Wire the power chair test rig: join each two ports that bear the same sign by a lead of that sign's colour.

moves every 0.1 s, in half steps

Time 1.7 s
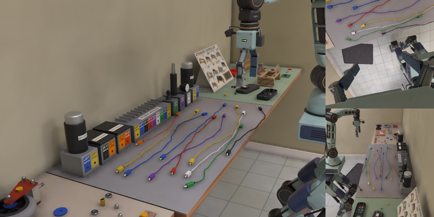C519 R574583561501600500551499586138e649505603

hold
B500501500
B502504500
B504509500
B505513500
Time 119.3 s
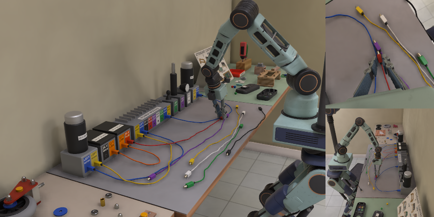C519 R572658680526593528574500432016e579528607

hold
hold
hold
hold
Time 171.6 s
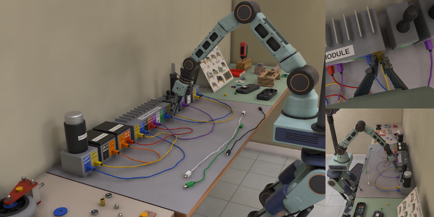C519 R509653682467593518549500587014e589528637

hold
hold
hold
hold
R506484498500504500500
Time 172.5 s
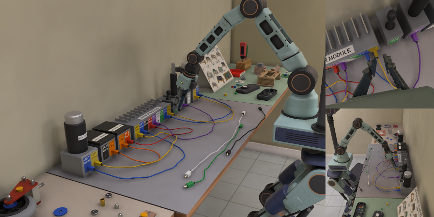C519 R518644682470593524562500578025e594521629

R597488516498538498500
R601498518498540498500
R601502520500540498500
R603504518500538498500
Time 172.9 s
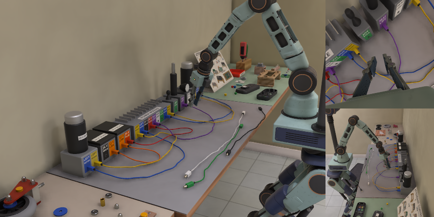C519 R539642686478593531582500557025e600515622

R603502518500538500500
R603502520500540500500
R601502520500538498500
R601504520500538496500
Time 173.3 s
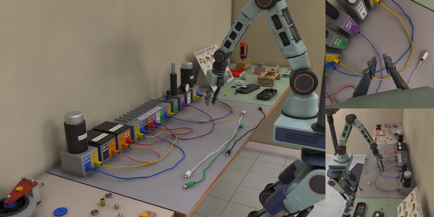C519 R561642690488593535595501531026e605512618

R601502520500540498500
R603502520500540498500
R601502520500538498500
R599504520500538498500
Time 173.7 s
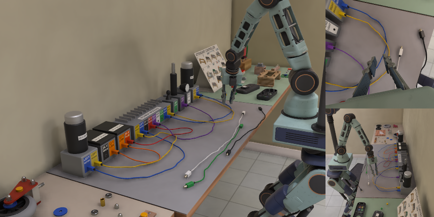C519 R584643694499593537600500502026e608511616

R597502520500536498500
R587502519500532498500
R569502515500526500500
R544502508500518500500
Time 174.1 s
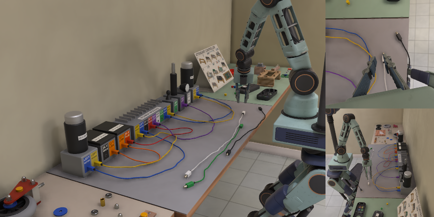C519 R602643698508593536598500478025e610510618

R520500503
R504500502502502498500
hold
hold
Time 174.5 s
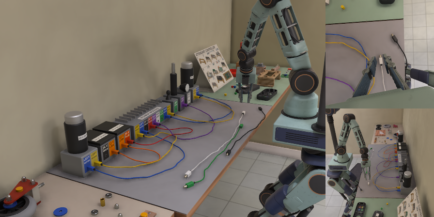C519 R605643699510593536597500474025e609510618

hold
R496520494500508500500
R492542488500518500500
R489556486500520500500
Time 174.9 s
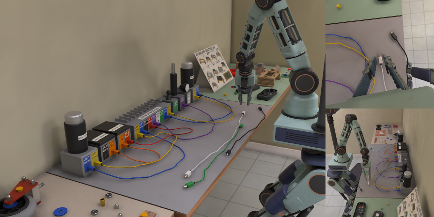C519 R604648697512593536595500468025e604513619

R492558488500516500500
R496548492498510500500
R498534498
R500516500500502502500
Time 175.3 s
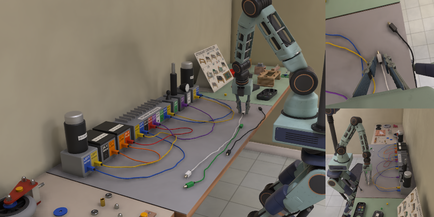C519 R603658696515593534592499460025e594519624

hold
hold
hold
R500500500500500500475
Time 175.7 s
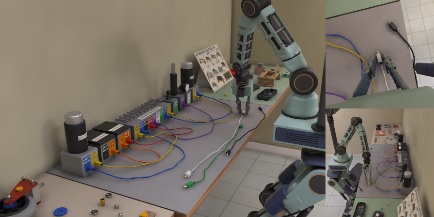C519 R603659696515593534591500459025e594519624

hold
hold
hold
hold
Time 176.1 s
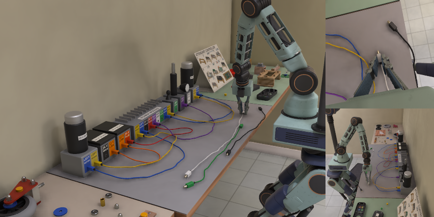C519 R603659696515593534591500459013e594519624

hold
hold
hold
R498474500500490500500
